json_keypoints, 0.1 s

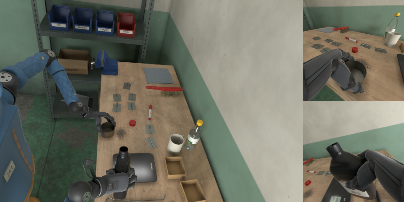R 526 -36 216, 22 74 -63, 97 -21 9, 50, tips 16 13 124, 27 80 125, 6 80 124, -15 79 121. L 472 351 40, 44 -43 -79, -69 -72 0, 77, tips 17 1 124, 28 -91 125, 6 -94 125, -17 -93 121. Camera 441 -541 1028, 21 74 -64, 98 -13 17
{"right": {"points": [500.3, -125.3, 291.5, 492.1, -28.7, 212.4, 560.7, -43.3, 218.9], "thumb": [16.4, 12.8, 123.5], "index": [26.5, 79.8, 124.7], "middle": [5.6, 79.6, 124.5], "ring": [-15.5, 79.0, 121.0]}, "left": {"points": [418.2, 402.8, 133.8, 438.0, 316.1, 39.8, 505.2, 386.3, 39.4], "thumb": [17.0, 0.7, 123.7], "index": [27.6, -91.3, 124.9], "middle": [5.6, -94.4, 124.7], "ring": [-16.7, -93.2, 120.7]}}

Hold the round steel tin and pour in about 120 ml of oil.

{"right": {"points": [500.0, -125.5, 292.4, 499.2, -30.5, 214.1, 553.0, -41.9, 219.2], "thumb": [21.7, 58.7, 108.6], "index": [24.7, 53.0, 118.8], "middle": [5.6, 65.0, 120.6], "ring": [-15.0, 72.4, 120.1]}, "left": {"points": [418.0, 402.9, 133.9, 438.8, 317.3, 39.8, 503.9, 385.3, 39.4], "thumb": [17.0, 0.3, 123.7], "index": [27.7, -92.6, 124.9], "middle": [5.6, -92.0, 124.2], "ring": [-15.8, -87.6, 120.8]}}
